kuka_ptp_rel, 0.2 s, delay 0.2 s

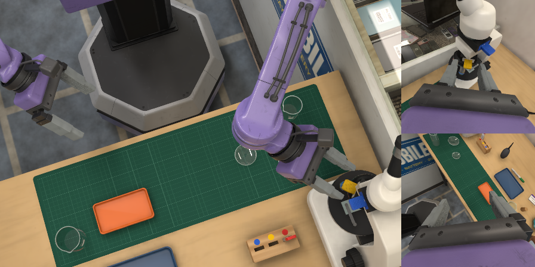R joints 135 91 70 144 83 74 -35, 394 -183 1020, 47 50 -73, 87 -41 27, 94. L joints 132 14 41 83 51 89 81, 678 231 1029, 61 61 -51, 71 -71 1, 47. Torso joints 650. Camera 738 -53 1999, -23 7 -97, 32 95 -1

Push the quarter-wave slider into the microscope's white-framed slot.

R: PTP_REL {A1 -0.01, A2 -0.09, A3 -0.01, A4 -0.03, A5 0.00, A6 -0.03, A7 0.06}
L: PTP_REL {A1 2.09, A2 -1.33, A3 1.27, A4 2.58, A5 0.73, A6 2.79, A7 1.07}
L: GRIP(66.2)
